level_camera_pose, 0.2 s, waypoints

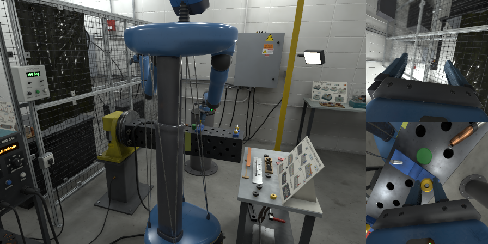R 164 576 1783, -21 97 -12, -46 1 89, 31. L -400 121 1967, -42 42 80, -89 0 -46, 94. Base. Camera 791, 0 31 95, 100 -1 0
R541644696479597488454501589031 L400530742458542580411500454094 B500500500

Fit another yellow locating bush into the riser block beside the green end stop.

R541645696479597488454501589001
